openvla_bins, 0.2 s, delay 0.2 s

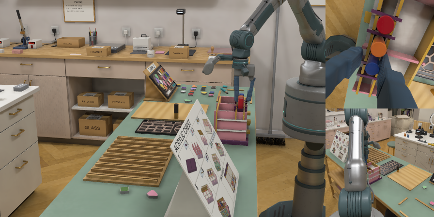R 321 -42 1802, 0 95 30, -98 -6 19, 31. Base. Camera 1522, -1 -95 -30

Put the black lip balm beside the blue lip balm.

125 113 124 128 128 128 89 128 128 128
